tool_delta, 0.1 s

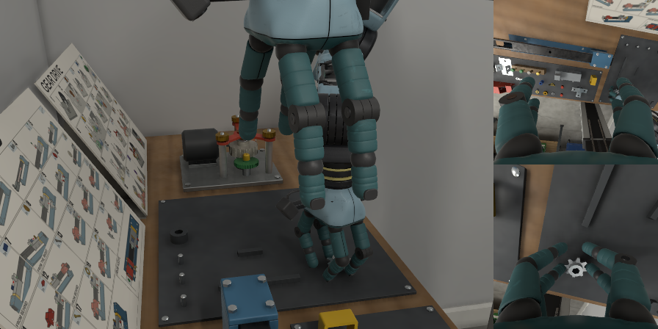R 116 409 590, 0 100 0, -50 0 86, 19, tips 18 -19 130, 19 17 129, -19 24 130, -19 -23 131. L 37 130 337, 0 100 0, -31 0 95, 112, tips 19 66 131, 19 -66 131, -19 -66 131, -19 66 131. Base. Camera 1286, -1 39 92, 100 2 0

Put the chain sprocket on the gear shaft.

R500503497500500500501t500500500i500500500m500493498r500507498 L500500500500500500500 B500500500
